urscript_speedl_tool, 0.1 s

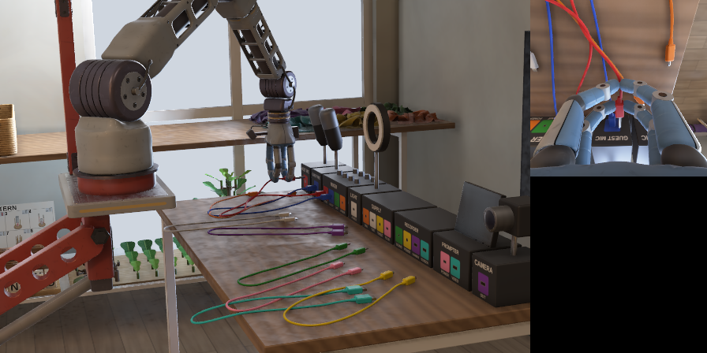R 28 460 2250, 0 100 1, -29 -1 96, 0, tips 18 -6 145, 18 9 145, -18 12 146, -18 -10 146. Base. Camera 527, -1 20 98, 100 3 0

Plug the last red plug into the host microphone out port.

speedl(in_tool([0.003, 0.180, 0.029, 0.02, 0.01, 0.03]), a=5)
rq_move(255)
set_thumb([0.000, 0.000, 0.000])
set_index([0.000, 0.000, 0.000])
set_middle([0.000, 0.000, 0.000])
set_ring([0.000, 0.000, 0.000])
set_base([0.000, 0.000, 0.00])
